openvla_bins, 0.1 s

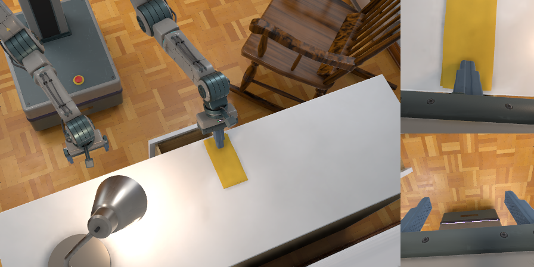R -372 67 1626, -9 38 92, -92 33 -22, 110. L 58 30 1469, 10 76 65, -92 31 -22, 0. Camera 2216, 9 -38 -92

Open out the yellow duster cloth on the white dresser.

128 128 128 128 128 128 255 128 128 128 128 128 128 0
